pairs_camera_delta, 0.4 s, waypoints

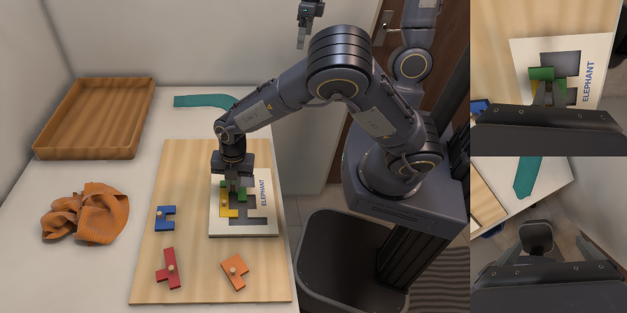R 230 -394 1035, 0 72 70, 37 -65 67, 110. L -6 87 891, 0 71 70, 99 9 -10, 12. Base. Camera 735, 0 -72 -70

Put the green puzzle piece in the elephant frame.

R: position x=+1 y=+0 z=+0 rotation rx=+0.0 ry=+0.0 rz=+0.0 | L: position x=+0 y=+3 z=+3 rotation rx=+0.1 ry=+0.1 rz=-0.4 grip=+16 | base forward=+0 left=+0 turn_left=+0.0
